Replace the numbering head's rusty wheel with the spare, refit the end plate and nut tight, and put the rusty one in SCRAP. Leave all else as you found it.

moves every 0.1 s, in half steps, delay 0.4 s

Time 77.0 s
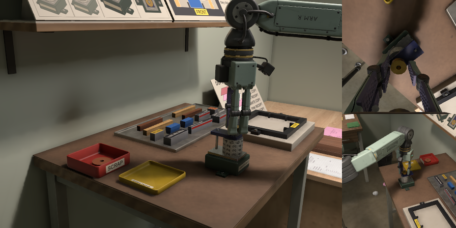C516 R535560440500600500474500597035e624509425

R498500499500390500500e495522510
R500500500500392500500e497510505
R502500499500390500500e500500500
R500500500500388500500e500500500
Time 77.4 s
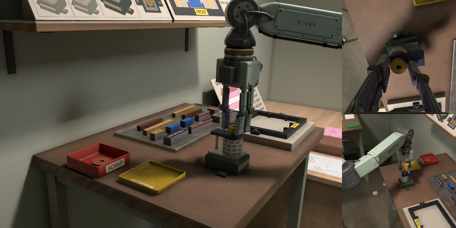C516 R535560440500600500416500555035e623517429

R500500500500390500500e499506502
R500498500500388500500e500500500
R499500498500390500500e500502500
R501500498500390500500e501496498
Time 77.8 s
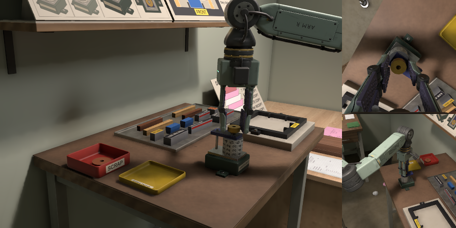C516 R535560439500600500403500477035e623518429

R500500500500390500500e502500499
R500498500500390500500e502498499
R500500500500388500500e500500500
R502500499500388500500e501496498
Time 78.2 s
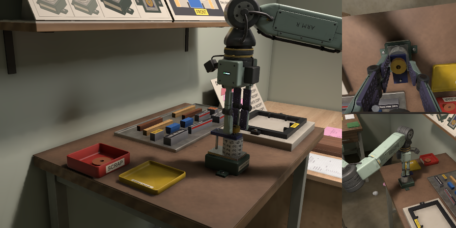C516 R535560439500600500452500412035e623519429

R502500501500390500500e500502500
R501500502500390500500e501494498
R500500500500390500500
R500500500500390500500e500500500
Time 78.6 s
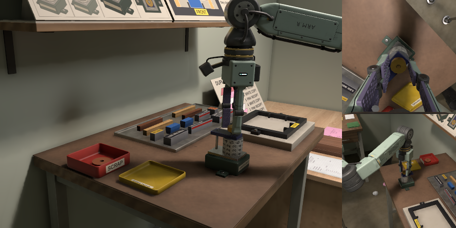C516 R535560439500600500532500405035e623518429

R500500500500386500500e499506502
R501500502500388500500e499494498
R500500500500392500500e498500501
R500500500500392500500e499494498
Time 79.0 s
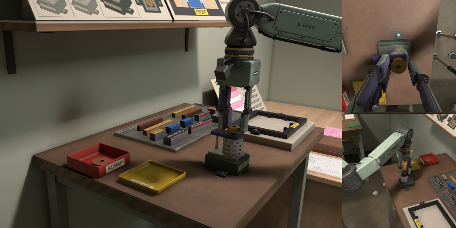C516 R535560439500600500591500458035e623519429

R500500500500388500500e499506502
R501500502500390500500e495514506
R500500500500396500500e498502501
R500500500500410500500
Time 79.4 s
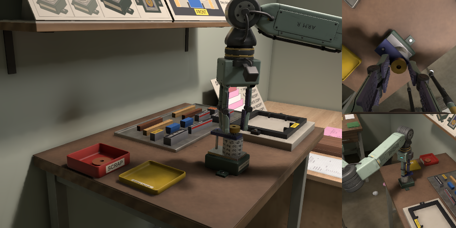C516 R535560439500600500592500539035e623519429

R500498500500448500500e499504502
R498500501500482500500
hold
R500502500500500500465
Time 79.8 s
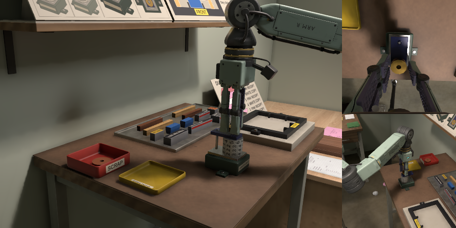C516 R536559440500600500540500591035e623520430

hold
R500500500
hold
hold
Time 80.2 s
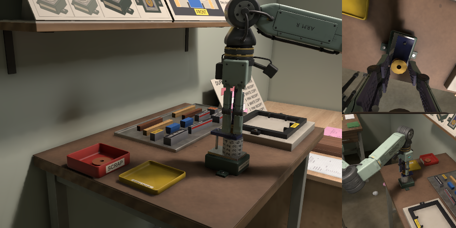C516 R535559440500600500533500594034e623520430

hold
R500498500500508500500
R500498500500546500500
R502500499500586500500
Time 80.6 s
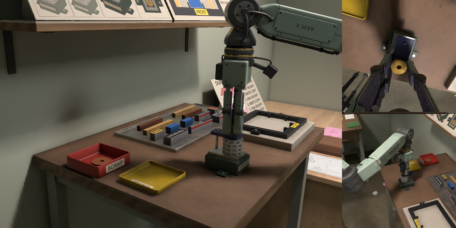C516 R535560440500600500533500594027e623521430

R502498499500606500500
R502498499500610500500e506452477
R502498499500608500500
R501498498499610498500e500480492
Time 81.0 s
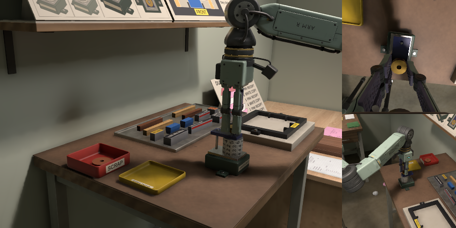C516 R535560440500600500562500579027e623517429

R501498498499612498500e499506504
R501498498500612500500e499504502
R499498498500610500500e500500500
R499498498500610500500e499494498
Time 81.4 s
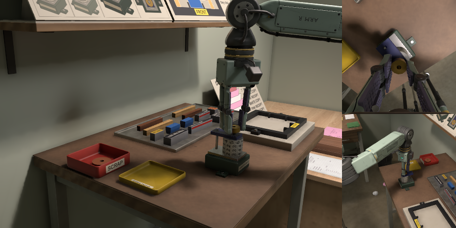C516 R535560440500600500600500509027e624510425

R499498498500610500500e500498500
R499500498500608500500e499496498
R499500498500610500500e499506502
R499500498500612500500e499498498
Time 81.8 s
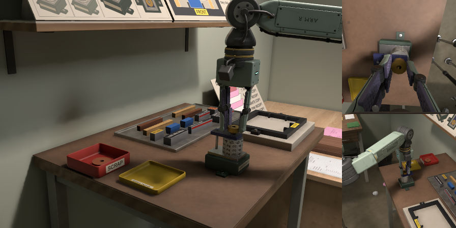C516 R535560440500600500574500432027e624510426

R499498498500610500500e499504502
R498498499500608500500e499502502
R498498499500610500500e499502502
R498498499500610500500e499496498
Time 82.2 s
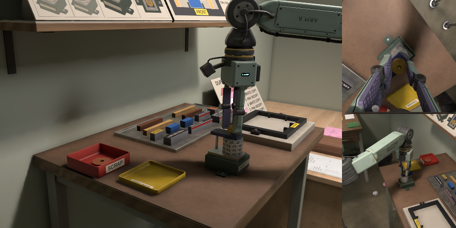C516 R536560440500600500500500400027e624510425

R498498499500612500500e500500500
R498498501500612500500e499494498
R498498501500610500500e500498500
R498500501500612500500e499504502
